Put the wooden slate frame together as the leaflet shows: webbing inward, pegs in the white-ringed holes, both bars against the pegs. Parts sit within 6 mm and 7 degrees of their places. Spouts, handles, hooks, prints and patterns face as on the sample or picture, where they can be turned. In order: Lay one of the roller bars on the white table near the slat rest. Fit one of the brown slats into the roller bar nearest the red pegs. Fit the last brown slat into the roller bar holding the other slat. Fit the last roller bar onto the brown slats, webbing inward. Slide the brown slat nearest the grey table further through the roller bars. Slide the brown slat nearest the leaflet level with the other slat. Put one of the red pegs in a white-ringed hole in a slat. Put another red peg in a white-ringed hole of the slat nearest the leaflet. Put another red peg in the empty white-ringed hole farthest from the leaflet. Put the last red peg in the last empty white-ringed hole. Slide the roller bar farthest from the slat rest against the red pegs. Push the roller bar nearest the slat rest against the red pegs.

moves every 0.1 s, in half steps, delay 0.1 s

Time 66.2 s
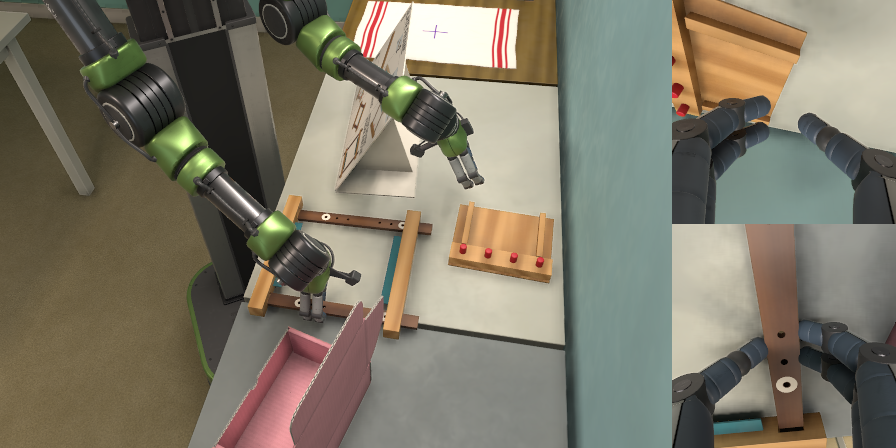C549 R472745410497600497478496403021t500480645i512518647m488518646e411643440 L553722472545589492506506600021t500520645i512481647m488482647e466651517

R489500503499500501500
R489500503
R490498504
R490498504
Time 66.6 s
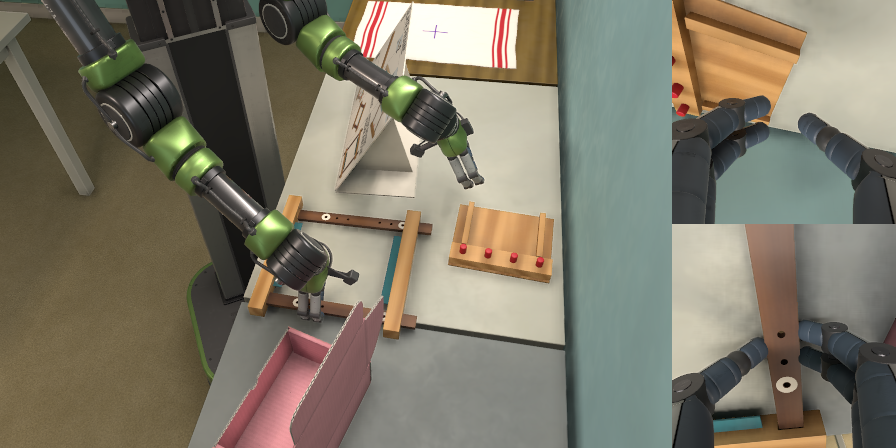C549 R471744411497600496478496403021t500480645i512518647m488518646e410643440 L553722472545589492506506600021t500520645i512481647m488482647e466651517

R492498503
R492498500
R492500500
R493502501
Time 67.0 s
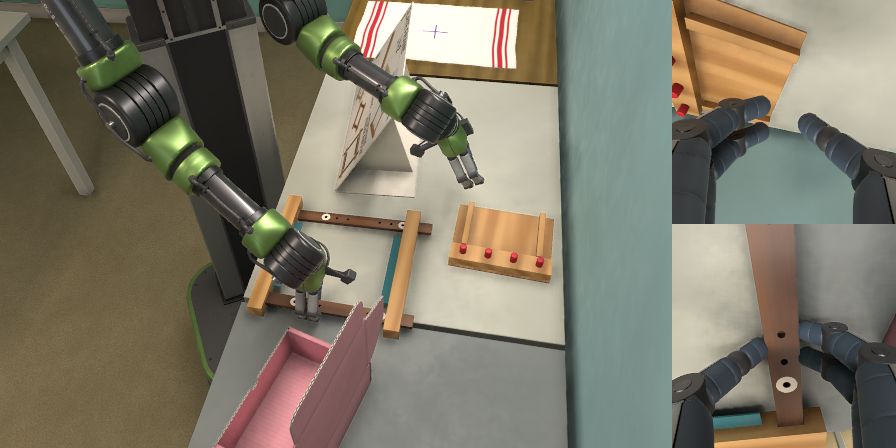C549 R470744411497600496478496403021t500480645i512518647m488518646e408644441 L553722472545589492506506600021t500520645i512481647m488482647e466651517

R494502503499500499500
R493502504
R487500504
R480500506
